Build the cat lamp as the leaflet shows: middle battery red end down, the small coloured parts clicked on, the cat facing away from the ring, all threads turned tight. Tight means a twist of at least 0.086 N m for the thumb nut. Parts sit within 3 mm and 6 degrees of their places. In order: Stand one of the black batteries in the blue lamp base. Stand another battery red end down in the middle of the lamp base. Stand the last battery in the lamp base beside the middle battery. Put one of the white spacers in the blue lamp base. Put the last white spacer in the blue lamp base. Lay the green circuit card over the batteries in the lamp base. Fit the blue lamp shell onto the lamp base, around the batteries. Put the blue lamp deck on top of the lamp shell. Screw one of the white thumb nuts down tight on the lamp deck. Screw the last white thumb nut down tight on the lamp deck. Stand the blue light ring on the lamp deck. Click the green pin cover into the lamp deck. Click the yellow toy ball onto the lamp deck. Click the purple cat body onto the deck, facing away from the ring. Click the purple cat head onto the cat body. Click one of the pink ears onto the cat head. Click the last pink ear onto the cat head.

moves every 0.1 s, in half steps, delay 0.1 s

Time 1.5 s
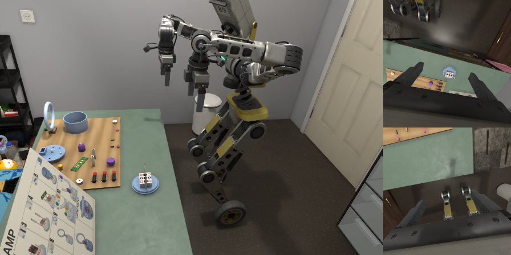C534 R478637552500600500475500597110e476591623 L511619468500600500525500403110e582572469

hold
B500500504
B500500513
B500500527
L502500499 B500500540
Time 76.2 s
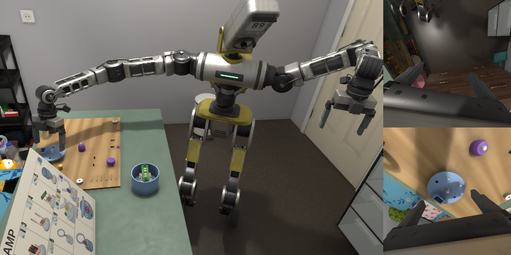C534 R369684472494598480595499469110e424623533 L632619441500600500598500479110e664572505

hold
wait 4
R500512500
R500524500
R502532499
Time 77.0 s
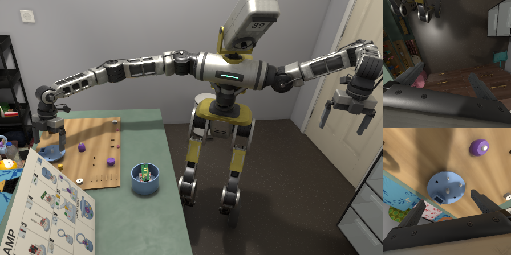C534 R369685472494598480595500469110e424623532 L632619441500600500598500479110e664572505

R502534499
R500528500
R500518500
R500508500
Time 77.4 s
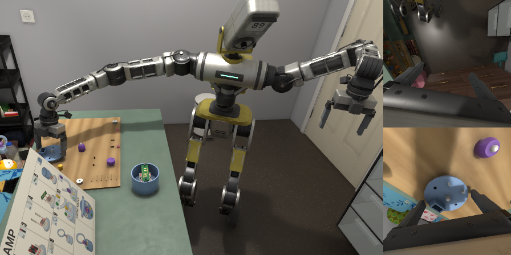C534 R369692472494598480595500469110e425626531 L632619441500600500598500479110e664572505

hold
hold
R500500500500502500460
R500500500500502500460
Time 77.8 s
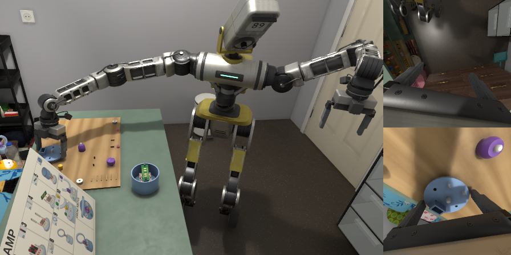C534 R369693472494598480595500469110e425626530 L632619441500600500598500479110e664572505

R500500500501500502490
R500500500501500502490
R500500500500500500490
hold
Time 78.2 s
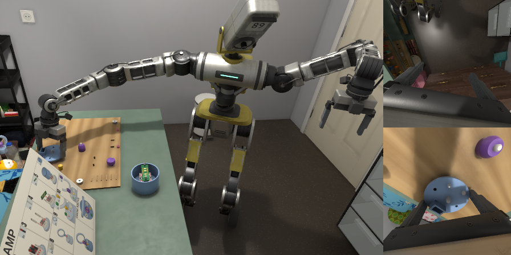C534 R369693472493598481595500469103e425626531 L632619441500600500598500479110e664572505

R500500500
hold
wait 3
R500490500
R503480501
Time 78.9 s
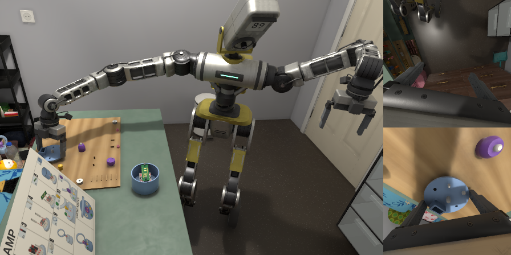C534 R369693472494598481595500469103e425626531 L632619441500600500598500479110e664572505

R514466496
R533458488
R569466477
R601480468
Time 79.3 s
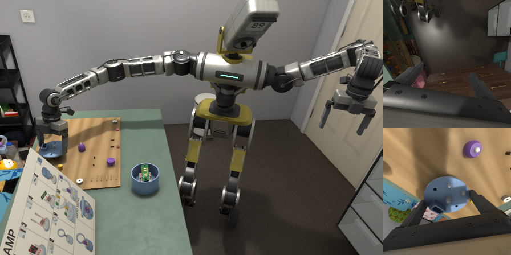C534 R374685470493598481595500468103e424623535 L632619441500600500598500479110e664572505

R619486463
R625486462
R625484462
R625482462
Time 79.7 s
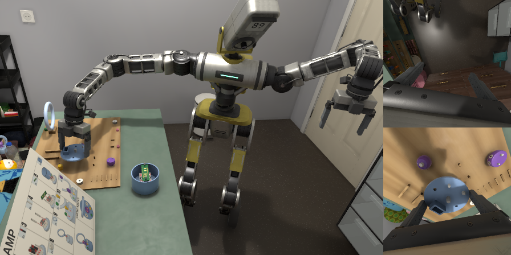C534 R401682462493598481595501468103e422621543 L632619441500600500598500479110e663572505

R627482461
R624482460e505500463
R623480461
R624478463
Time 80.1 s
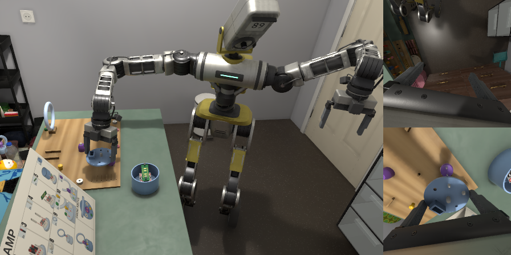C534 R428678454493598481595500469103e423621538 L632619441500600500598500479110e663572505

R624480463
R621478462
R613480465
R602488470e529500434
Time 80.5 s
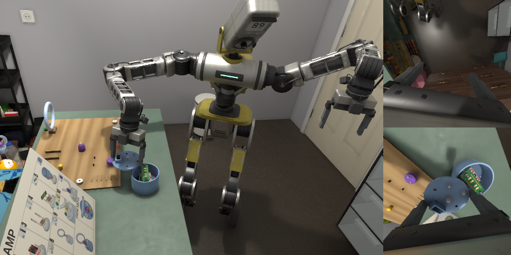C534 R455673446493598481595500469103e427623524 L632619441500600500598500479110e663572505

R574502478
R547514484
R523518492
R506516498
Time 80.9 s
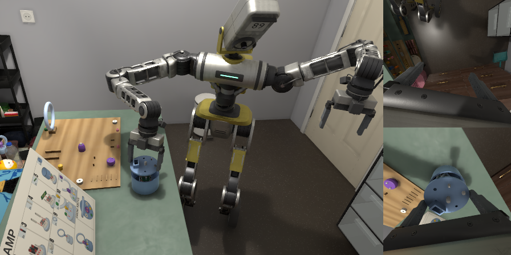C534 R470674442493598481595500469103e432624512 L632619441500600500598500479110e663572505

R500510500
hold
hold
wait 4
R498504501
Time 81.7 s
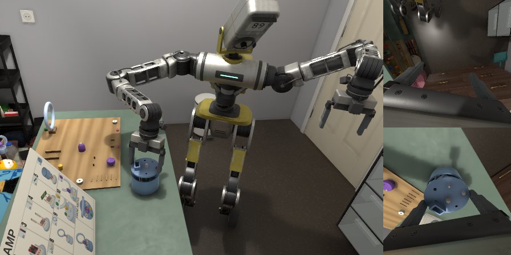C534 R470676441494598481595500469103e433625512 L632619441500600500598500479110e663572505

R498510501
R500514500
R500514500
hold
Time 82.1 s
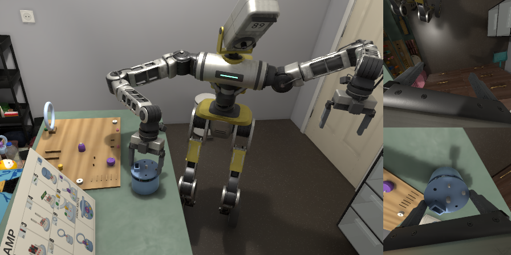C534 R470678442493598481595500469103e433626512 L632619441500600500598500479110e663572505

hold
hold
R500506500
R500512500
R500514500
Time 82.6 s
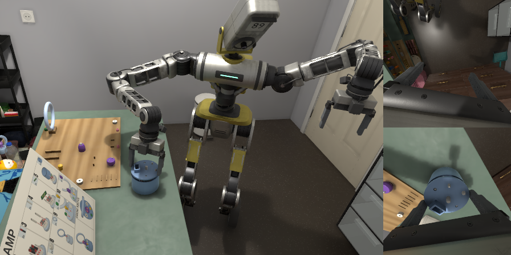C534 R470679442493598481595500469103e433626512 L632619441500600500598500479110e663572505

R500510500
hold
R500502500
hold
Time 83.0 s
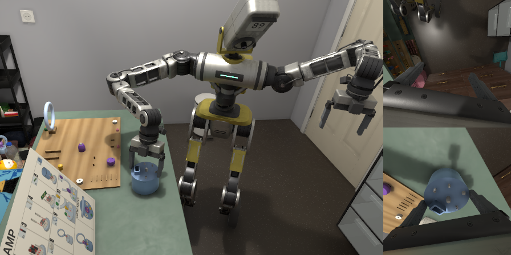C534 R470681442494598480595500469103e433627512 L632619441500600500598500479110e663572505

hold
R500502500500500500510
hold
hold
hold
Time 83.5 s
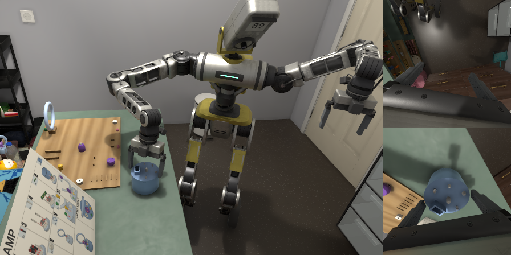C534 R470682442494598481595500469110e433627512 L632619441500600500598500479110e663572505

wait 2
R500490500 L502496506500502500500
R499480503500498500500 L501496516499506503500
R497468514501492502500 L494508539495522508500
R492464532502482503460 L482524557493542512500
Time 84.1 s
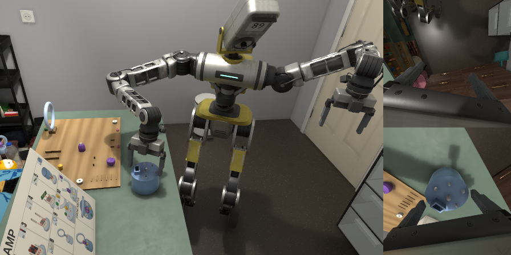C534 R470679442494598480595500470110e433627512 L632618444498600500597502475110e665573506

R479474566505462504460 L460546557489560517500
R463490598509444506460 L438566547484574520500
R456502609510438508466 L421572537481578519500
R455504610510438508500 L413570523480576517500
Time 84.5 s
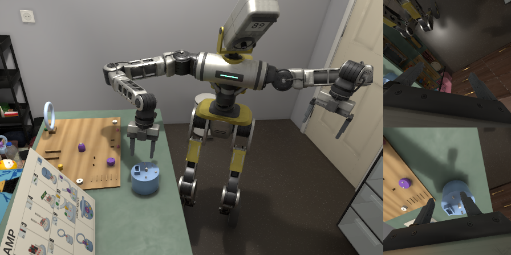C534 R464674459495598483600505502047e426623525 L621630455483598493573508432110e675596510

R451506613510436508500 L406570513478576517500e491616453
R448508615509436506500 L400570508471576518500e484608460
R447508613509436506500 L396568501469576518500e479584464
R446510611510436505500 L392566499465574516500e471580462
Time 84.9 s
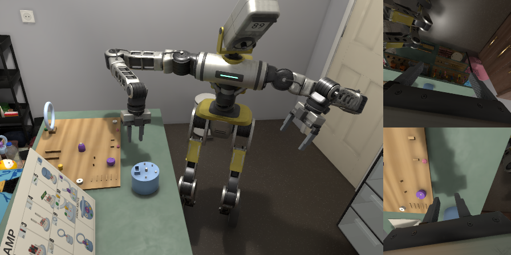C534 R453675483497599487587509548036e422617551 L600646458465593489522497402110e674622501

R443512611509436503500 L389560494460572516500e456592457
R442512609508436505500 L386558490458570516500
R441514607508436505500 L386554486455568515500
R438516607508434502500e553464589 L385550484451566513500
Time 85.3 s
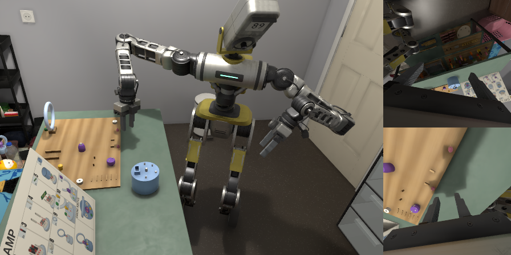C534 R440678507498600492554508584036e428607578 L575659456448584486470467411110e665641491

R435518606508432502500e554470577 L384546482447564513500
R436522603507432503500e552472562 L381542482444562513500
R441526593508436502500e539478542 L383540481441558512500
R447528580507440500500e526486526 L382536479438556511500
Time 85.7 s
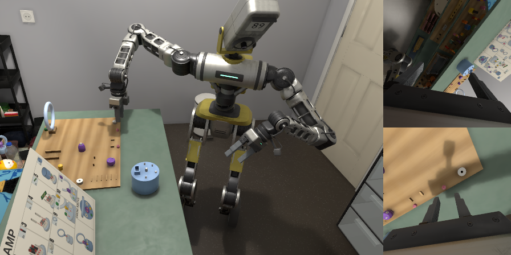C534 R426682531500600497507503600036e440600596 L548669453433572484440434456110e649657485

R459530558506454501500e512494511 L380532477436552511500
R473530536504468502500 L380526477436548511500
R485524517503482501500 L383520478433546510500
R494518506 L383516478428544511500
